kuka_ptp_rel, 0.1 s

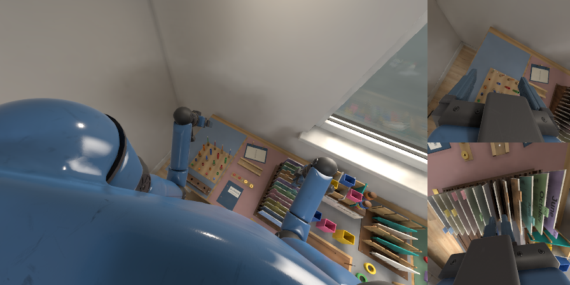R joints 8 6 106 0 -112 -89, 460 -266 955, 0 1 -100, 99 -15 0, 14. L joints 15 2 129 9 -97 -3, 510 300 1084, 57 0 -82, 13 -99 9, 94. Torso joints 785. Base. Camera 92 29 1695, 47 22 -86, 43 -90 0

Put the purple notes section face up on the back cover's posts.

R: PTP_REL {A1 0.08, A2 -0.12, A3 -1.11, A4 0.00, A5 1.22, A6 -0.09}
